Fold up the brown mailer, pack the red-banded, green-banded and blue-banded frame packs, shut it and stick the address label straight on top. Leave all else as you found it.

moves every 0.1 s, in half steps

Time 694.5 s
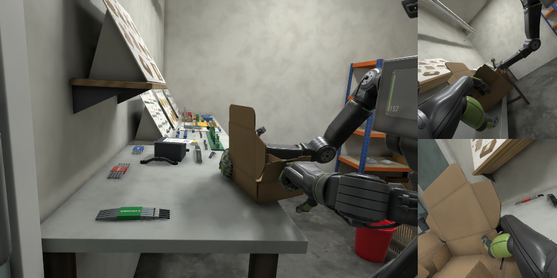C510 R526562451503530405404474489000t523552618i522568626m504563625r488559620l473559609e621556513 L554557394488576563515564425055t515487624i524420625m504414626r490460566l478461560e633542337

L506504475m502503500
L506504477m502503500
L503502486m502503500
Lm502503500
L502498501m501502500
Lm500502499
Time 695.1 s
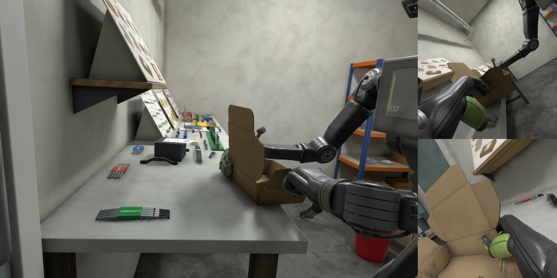C510 R526562451503530405404475489000t523552618i522568626m504562625r488559620l473559609e621556513 L555558390488576563515564425052t515487624i524420625m507419626r490460566l478461560e634541335

hold
hold
Lm499500500
Rt497519487r500498500l500501500 L503498503
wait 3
L516488508509490503500
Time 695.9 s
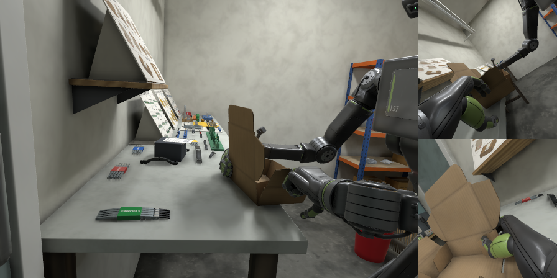C510 R526562451503530405404475489000t523552618i522568626m504562625r488559621l473560609e621556513 L555558390488576563515564425052t515487624i524420625m506420625r490460566l478461560e635541335

L529480514519480506500m500499501e561518493
L529478520521482507500e559520499
L518480527519488506500
L505484535515494505500
L498486539511498504500
